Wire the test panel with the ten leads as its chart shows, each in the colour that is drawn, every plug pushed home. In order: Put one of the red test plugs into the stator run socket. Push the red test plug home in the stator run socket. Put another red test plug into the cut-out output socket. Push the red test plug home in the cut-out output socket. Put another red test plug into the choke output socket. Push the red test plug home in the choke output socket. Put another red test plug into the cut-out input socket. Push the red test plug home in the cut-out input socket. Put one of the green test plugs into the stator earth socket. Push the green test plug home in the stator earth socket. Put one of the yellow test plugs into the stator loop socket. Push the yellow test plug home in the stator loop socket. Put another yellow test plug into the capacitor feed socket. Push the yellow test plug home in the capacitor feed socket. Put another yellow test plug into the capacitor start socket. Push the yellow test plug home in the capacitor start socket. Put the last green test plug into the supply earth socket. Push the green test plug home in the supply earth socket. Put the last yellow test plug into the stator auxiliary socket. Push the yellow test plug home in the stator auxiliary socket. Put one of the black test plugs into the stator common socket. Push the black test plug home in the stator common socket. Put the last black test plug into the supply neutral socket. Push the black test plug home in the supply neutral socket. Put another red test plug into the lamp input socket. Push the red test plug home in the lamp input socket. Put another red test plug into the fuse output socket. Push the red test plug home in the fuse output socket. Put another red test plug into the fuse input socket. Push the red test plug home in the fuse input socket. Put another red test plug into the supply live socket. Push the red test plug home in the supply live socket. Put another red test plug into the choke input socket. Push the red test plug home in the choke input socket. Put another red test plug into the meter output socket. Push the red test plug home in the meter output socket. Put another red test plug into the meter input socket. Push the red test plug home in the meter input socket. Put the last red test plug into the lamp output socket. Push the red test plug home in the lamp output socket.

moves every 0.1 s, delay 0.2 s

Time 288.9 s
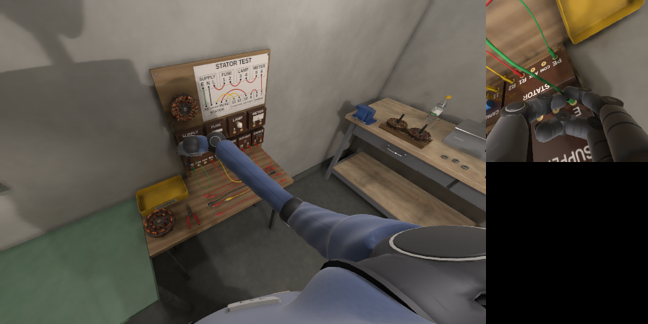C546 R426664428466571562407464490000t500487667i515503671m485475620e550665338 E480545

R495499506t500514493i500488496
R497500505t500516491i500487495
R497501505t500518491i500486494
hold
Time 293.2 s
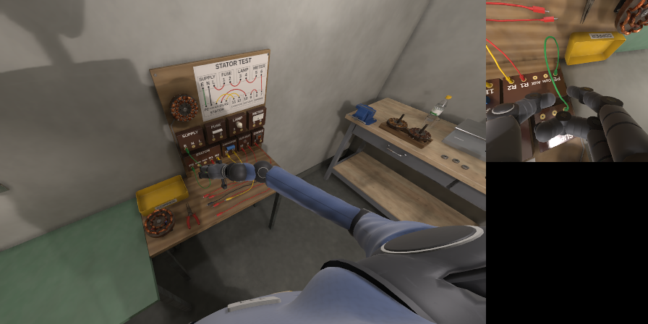C546 R452671400430551549431467436001t500468670i515508677m485475620e612660322 E480545

R523530496501479499500
R523529496500479498500
R522528496499479497500
R521527497499480495500
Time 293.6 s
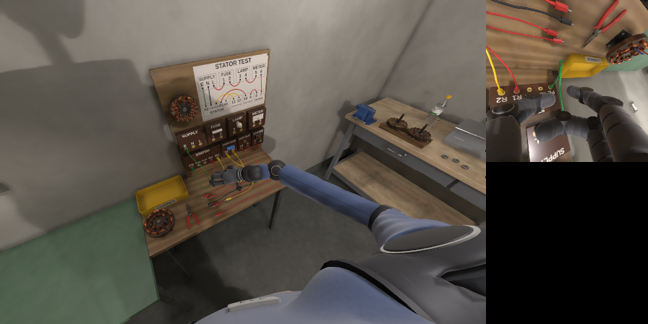C546 R461684398418550528452469418001t500468670i515508677m485475620e626651321 E480545

R520526496499480494500
R519524497499480493500
R518525497499480492500
R517525498499481491500
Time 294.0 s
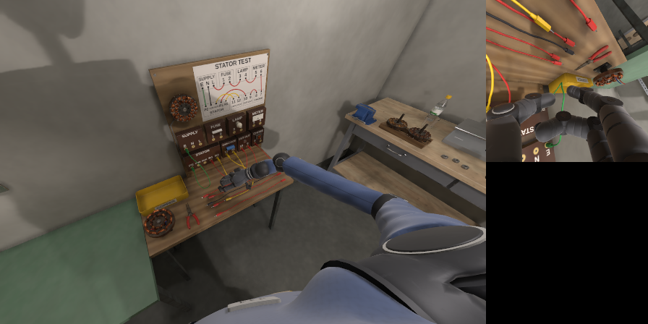C546 R470695396417556504476471408001t500468670i515508677m485475620e629643327 E480545

R515527498500481491500
R512528498500482492500
R508529498500484492500
R505527499500487493500
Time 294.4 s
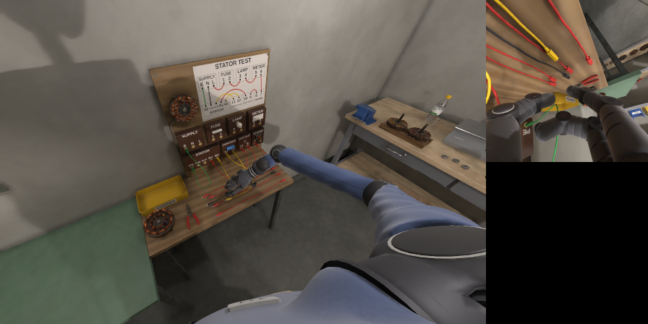C546 R477707394425564483498472404001t500468670i515508677m485475620e624637338 E480545

R503523499500490494500
R501518499501493495500
R500509499501496497500
hold
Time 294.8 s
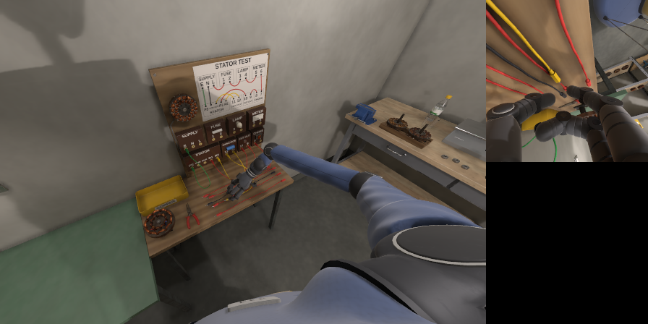C546 R479719394435570470513472405001t500468670i515508677m485475620e613635347 E480545

hold
Rt500495500i500491494
R500499499
Ri500492494
